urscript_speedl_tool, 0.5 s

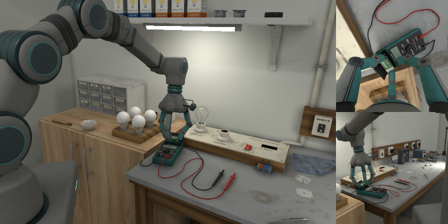R 22 431 958, -5 99 -13, -98 -7 -20, 43, tips 0 -34 179, 22 13 175, -31 17 179. Camera 498, 1 32 95, 100 -2 0

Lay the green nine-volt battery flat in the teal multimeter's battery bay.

speedl(in_tool([-0.004, -0.002, 0.033, 0.01, 0.00, 0.00]), a=5)
rq_move(216)
set_thumb([0.000, 0.000, 0.000])
set_index([0.000, 0.000, 0.000])
set_middle([0.000, 0.000, 0.000])
